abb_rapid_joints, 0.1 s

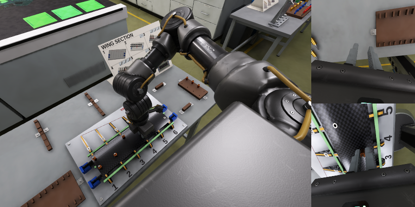R joints 88 26 -117 126 -68 -17 93, 377 -189 915, 0 0 -100, -100 -7 0, 11. L joints 95 72 -111 123 -76 -7 -57, 371 449 973, 0 0 -100, -29 -96 0, 26. Torso joints 830. Base. Camera 108 -47 1518, 48 -39 -79, -63 -78 0
T_ROB_R: MoveAbsJ [88.1,25.8,-116.6,125.8,-68.4,-17.1,93.4], vmax, fine, tool0;
T_ROB_R: g_MoveTo 11.3;
T_ROB_L: MoveAbsJ [95.5,72.0,-110.7,123.1,-76.1,-7.0,-57.0], vmax, fine, tool0;
T_ROB_L: g_MoveTo 25.8;
Set_torso [829.8];
Set_base [0.0,0.0,0.0];

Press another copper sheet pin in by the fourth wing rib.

T_ROB_R: g_MoveTo 28.3;
